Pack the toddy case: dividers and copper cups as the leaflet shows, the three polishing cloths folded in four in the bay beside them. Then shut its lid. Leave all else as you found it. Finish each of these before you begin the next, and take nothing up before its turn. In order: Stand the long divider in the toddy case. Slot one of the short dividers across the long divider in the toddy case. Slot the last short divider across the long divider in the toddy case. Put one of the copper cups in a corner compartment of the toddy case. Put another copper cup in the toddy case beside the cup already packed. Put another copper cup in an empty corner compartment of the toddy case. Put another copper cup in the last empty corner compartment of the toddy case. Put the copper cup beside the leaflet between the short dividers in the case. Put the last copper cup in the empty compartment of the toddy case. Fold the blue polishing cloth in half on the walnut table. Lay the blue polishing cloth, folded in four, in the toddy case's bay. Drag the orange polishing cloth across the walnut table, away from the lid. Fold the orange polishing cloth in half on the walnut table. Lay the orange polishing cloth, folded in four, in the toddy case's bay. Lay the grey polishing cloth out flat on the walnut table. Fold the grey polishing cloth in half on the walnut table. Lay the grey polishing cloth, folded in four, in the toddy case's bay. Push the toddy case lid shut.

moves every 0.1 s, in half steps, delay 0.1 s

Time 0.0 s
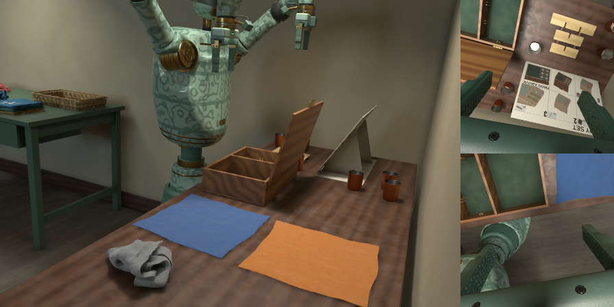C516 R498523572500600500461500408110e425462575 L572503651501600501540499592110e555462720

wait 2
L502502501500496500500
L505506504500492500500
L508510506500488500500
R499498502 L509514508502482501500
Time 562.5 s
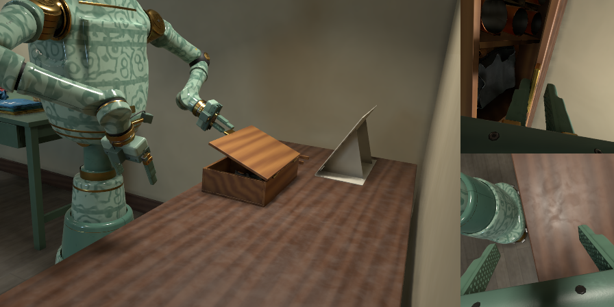C516 R445590496517590540590502456101e372512454 L505582608581543460539410481020e467524693

L489536507495500490500
L490534505496500492500
L490530505496498492500
L492528504496498492500
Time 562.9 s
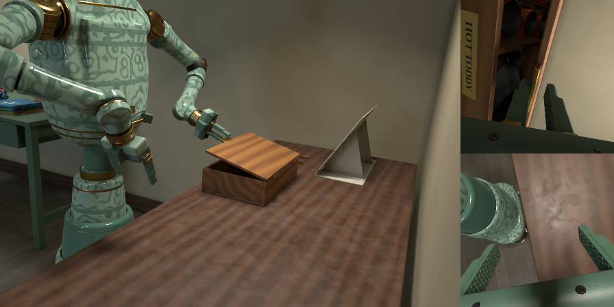C516 R445590496517590540590502456101e372512454 L503589609583537459533407484020e465529692

L495526503498500493500
L495524503498500493500
L495522503497500495500
L496520502497500495500
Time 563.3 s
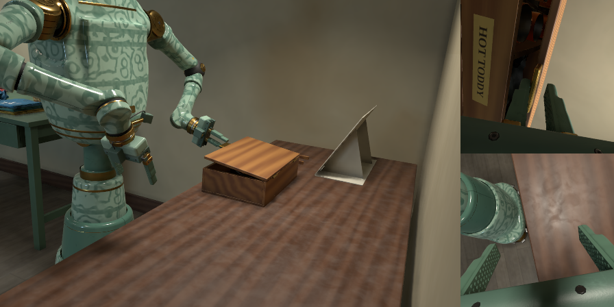C516 R445590496517590540590502456101e372512454 L502595610585532458528405486020e463533690

L497518500498500496500
L497516500498500496500
L499514502e501508490
L499512502500500497500e502506491
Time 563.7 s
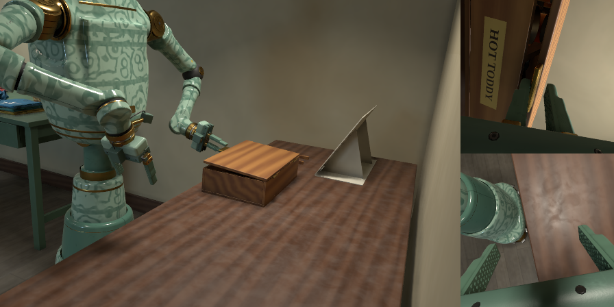C516 R445590496517590540590502456101e372512454 L502598610586529458526404487020e462536688

L499510502498500496500
L499510502
L499508502498500499500
L500506500500500497500
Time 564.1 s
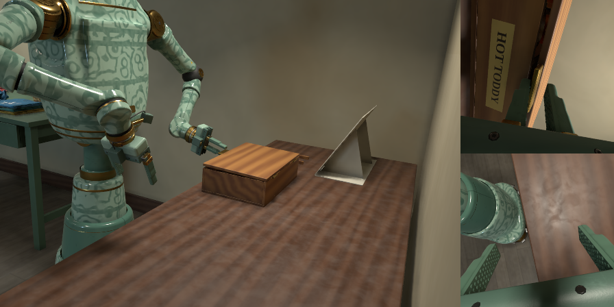C516 R445590496517590540590502456101e372512454 L501601610586527457524404488020e462538687

L500506500
L500506500
L500506500498500499500
L500506500
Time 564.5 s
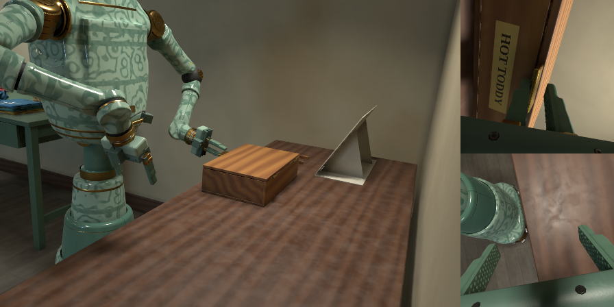C516 R445590496517590540590502456101e372512454 L501602610587525457523403489019e461539686

L499506502500500497500
L499506502
L499506502
L500506500498500499500
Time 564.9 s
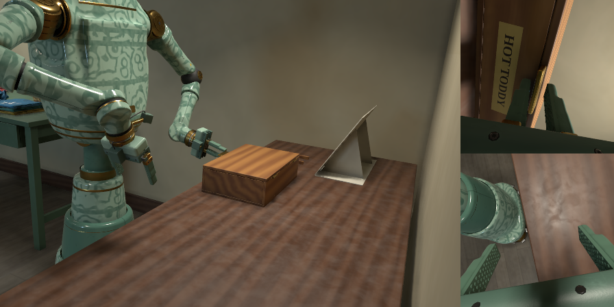C516 R445590496517590540590502456101e372512454 L502603610587524457521403489019e461540685

L498506499
L497504500
L499502502
hold
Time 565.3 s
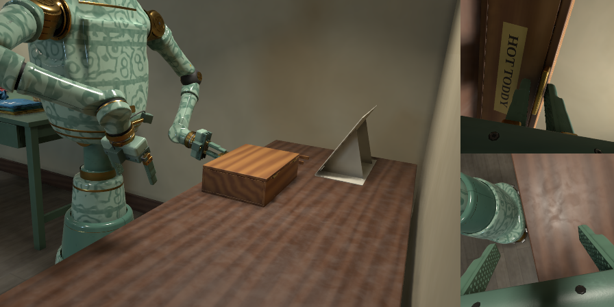C516 R445590496517590540590502456101e372512454 L501604610587523457521403490019e460541685

hold
hold
L492498504500498500504
L482496509500498500515
L470494514500500500500
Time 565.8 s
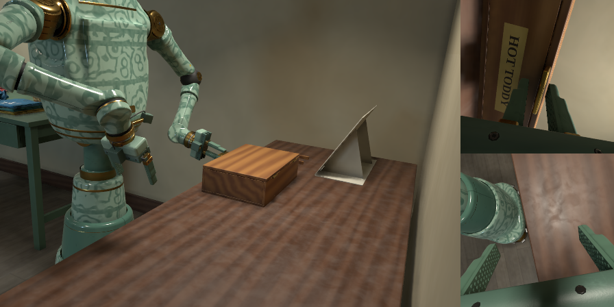C516 R445590496517590540590502456101e372512454 L500604611588523458521403490034e460541685

L463492519502502501514
L463488521504500508500
L469484521507500514514
L472482521509500518500
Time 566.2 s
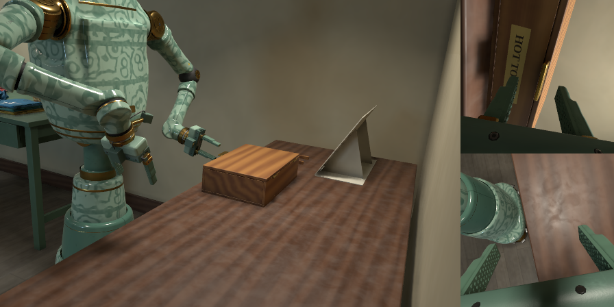C516 R445590496517590540590502456101e372512454 L493602615586529458526404487062e458537690

L473482519509500518514
L473480519507500519500
L476480519509500521510
L480478517510500519500
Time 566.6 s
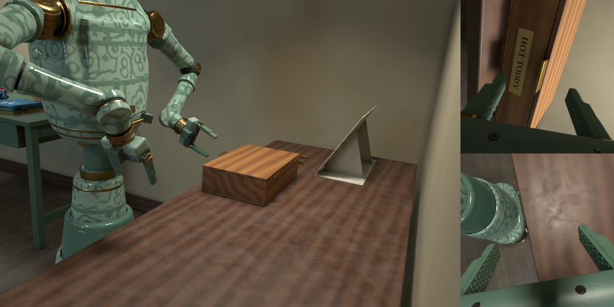C516 R445590496517590540590502456101e372512454 L487598619581544461539410481086e459529696

L486476514509500518508
L491474513509500518500
L494472513509500521508
L497472513509500521500
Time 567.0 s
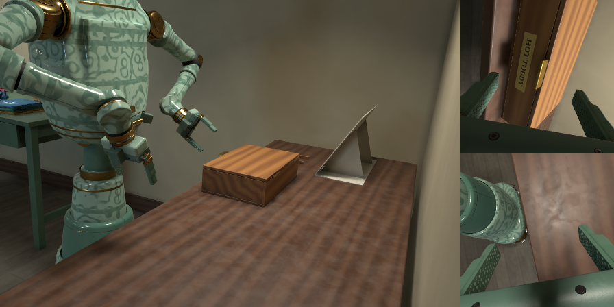C516 R445590496517590540590502456101e372512454 L485593622574557464551418475102e460520700

L495472512509500518505
L497476510508500515500
L495480509507500514503
L496484507504500511500
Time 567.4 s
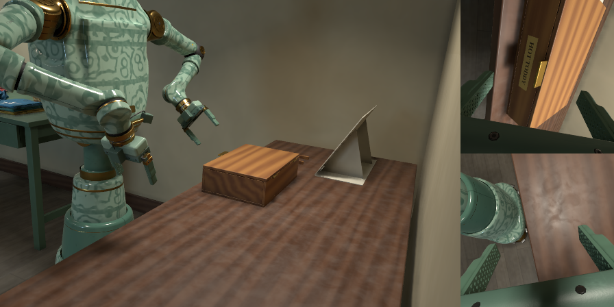C516 R445590496517590540590502456101e372512454 L484588625566568468561426470110e461512702

L498488506504500508500
hold
L500498500
hold
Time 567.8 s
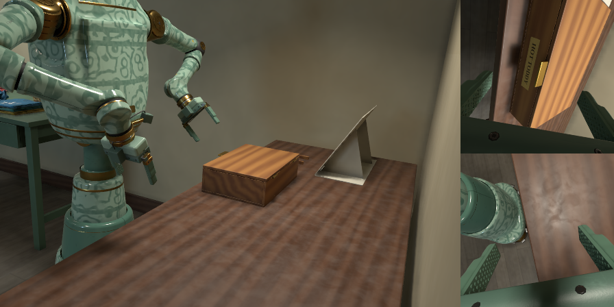C516 R445590496517590540590502456101e372512454 L484586625564571469563429469110e462510703

hold
hold
hold
hold
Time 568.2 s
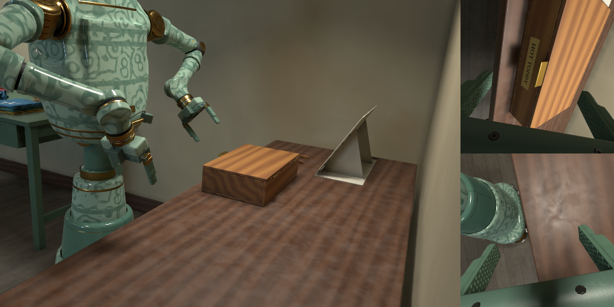C516 R445590496517590540590502456101e372512454 L484586625564570469563429469110e462510703

hold
hold
hold
hold
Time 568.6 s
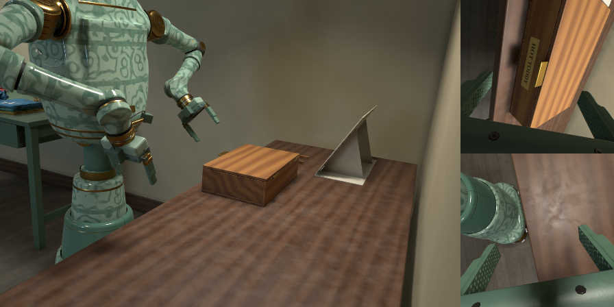C516 R445590496517590540590502456101e372512454 L484586625564570469563429469110e462510703

done
